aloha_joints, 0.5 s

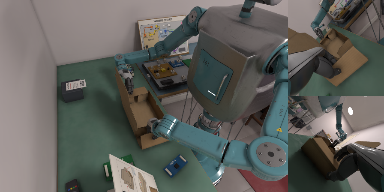R joints 23 35 -6 67 108 -90 -108, 444 -265 70, 20 57 -80, -8 82 57, 52, tips 15 13 125, 21 80 125, 4 80 125. L joints 68 36 -88 96 87 -45 -41, 438 68 65, 7 0 -100, 1 100 0, 0, tips 14 -40 123, 21 -53 124, 4 -54 126. Torso joints 329. Base. Camera 662 467 728, -29 -68 -67, -92 39 1
[1.195, 0.635, -1.534, 1.669, 1.512, -0.790, -0.715, 0.00, 0.014, -0.040, 0.123, 0.021, -0.053, 0.124, 0.004, -0.054, 0.126, 0.407, 0.603, -0.113, 1.170, 1.884, -1.567, -1.889, 0.54, 0.015, 0.013, 0.125, 0.021, 0.080, 0.125, 0.004, 0.080, 0.125, 0.329, 0.000, 0.000, 0.000]

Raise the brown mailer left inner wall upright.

[1.315, 0.377, -1.659, 1.584, 1.265, -1.035, -0.353, 0.00, 0.017, -0.051, 0.119, 0.020, -0.047, 0.122, 0.004, -0.049, 0.122, 0.408, 0.603, -0.120, 1.164, 1.865, -1.558, -1.897, 0.39, 0.015, 0.013, 0.125, 0.021, 0.064, 0.123, 0.004, 0.080, 0.126, 0.329, 0.000, 0.000, 0.001]
